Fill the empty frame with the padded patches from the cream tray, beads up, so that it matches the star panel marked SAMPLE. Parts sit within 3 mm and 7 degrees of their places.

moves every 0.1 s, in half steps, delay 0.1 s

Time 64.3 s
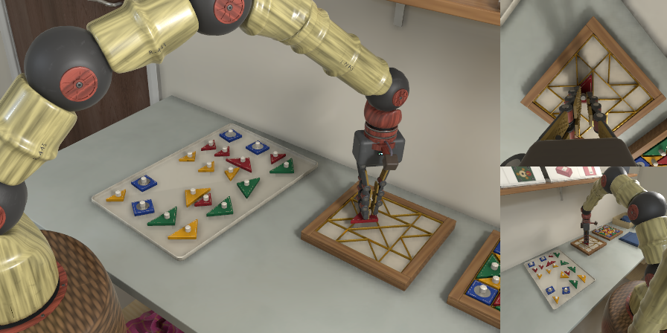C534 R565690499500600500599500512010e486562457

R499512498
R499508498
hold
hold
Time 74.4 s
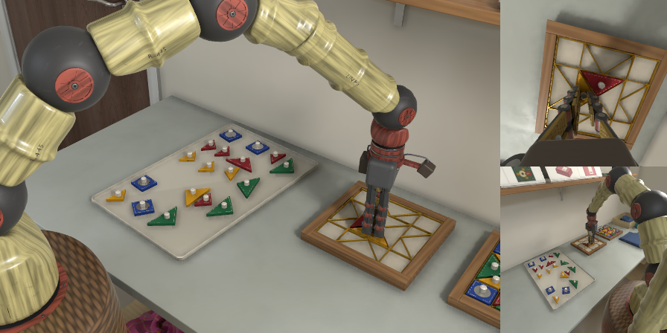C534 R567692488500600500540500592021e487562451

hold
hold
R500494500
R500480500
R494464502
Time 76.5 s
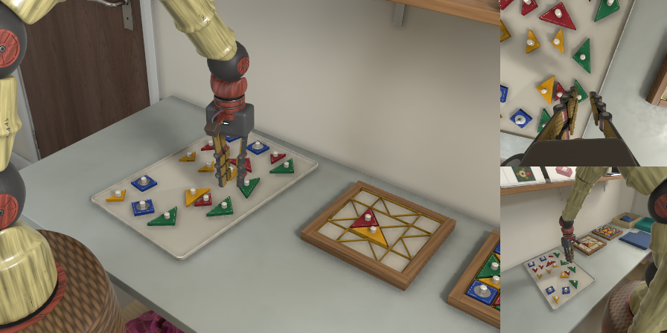C534 R485683520501600500587499451024e442535463

R406520535501568502500
R423520529501558502500
R447518518502540503500
R469512511502524503500
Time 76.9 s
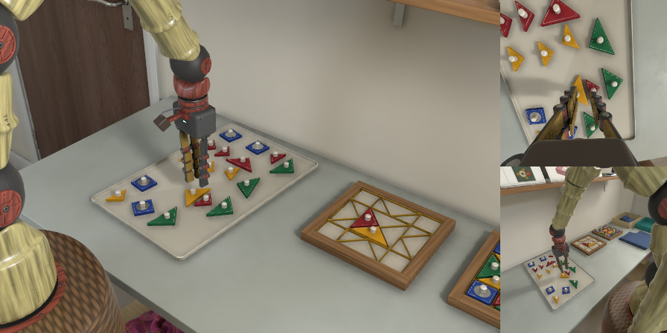C534 R469688526501600499560499420024e435536468

R486506504
hold
hold
hold
hold
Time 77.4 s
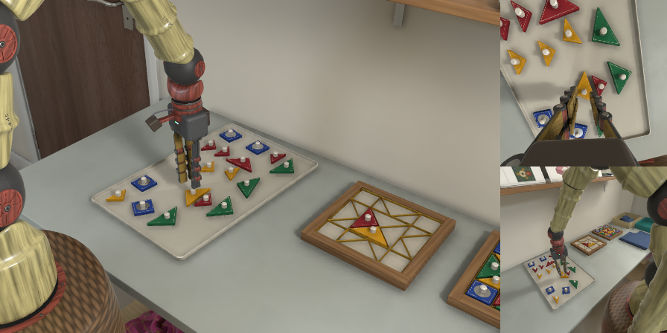C534 R467689527500600500557500418024e435537469

hold
R501496494
hold
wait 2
R500514500
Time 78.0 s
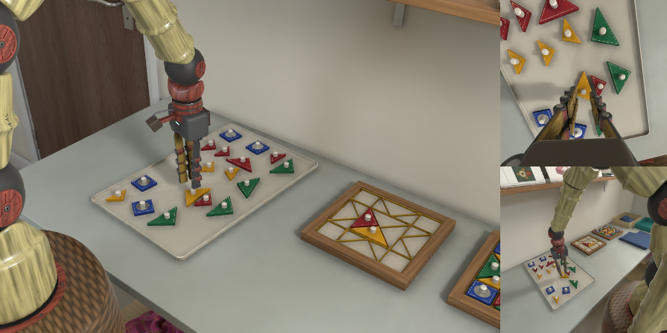C534 R467689527500600500557500418024e435537469

R500530500
R499534498
R501520497
R499508496
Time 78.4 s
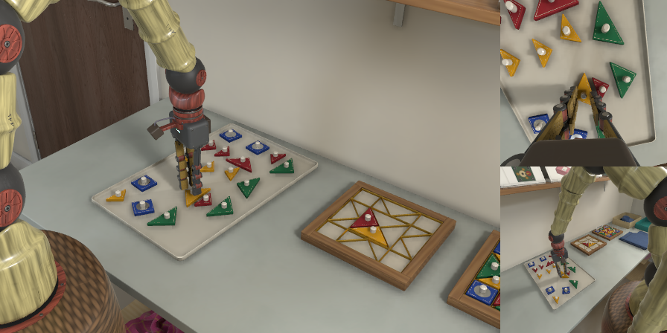C534 R467695527500600500557500418024e437540472

hold
hold
hold
R499496498500502500484
hold
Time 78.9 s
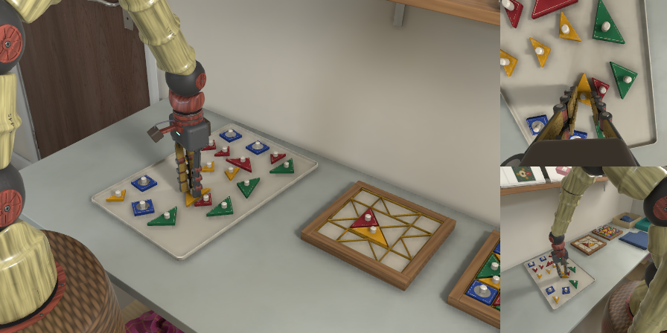C534 R467695527500600500557500418024e437540472

hold
hold
hold
hold
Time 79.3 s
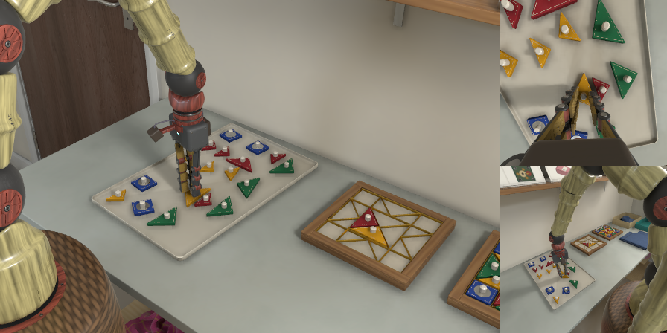C534 R467695527500600500556500417012e437540472

hold
hold
R501486497502500499497
R501468497
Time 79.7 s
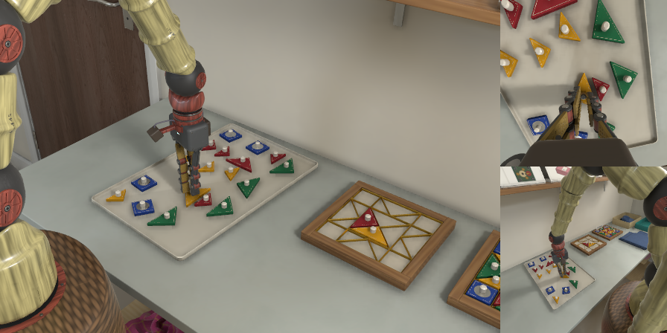C534 R467695527500600500556500417011e437540472

R513454494500496500500
R534452490500492500500
R565458482500482500500
R590464477500472500500
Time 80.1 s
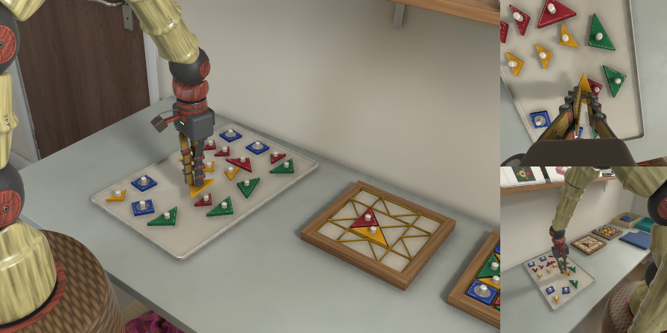C534 R474686525500600500561500421010e438536467

R610470471498462501500
R621478466497452499500
R630482465499446498500
R632486464501446497500
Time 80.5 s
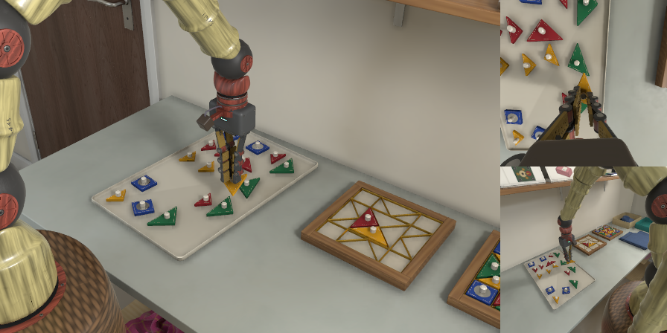C534 R498682519499600500583501444010e448538463

R633488466501446497500
R633490466499444498500
R635494465499444498500
R635498465501446497500
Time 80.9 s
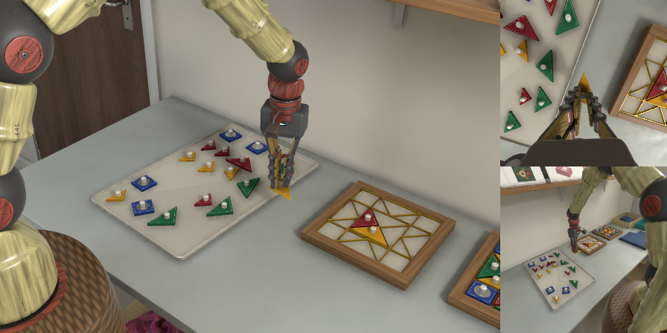C534 R525680513499600500598501480010e462544461

R632500464499446496500
R632502464499444496500
R630504465499444498500
R625510468499446498500
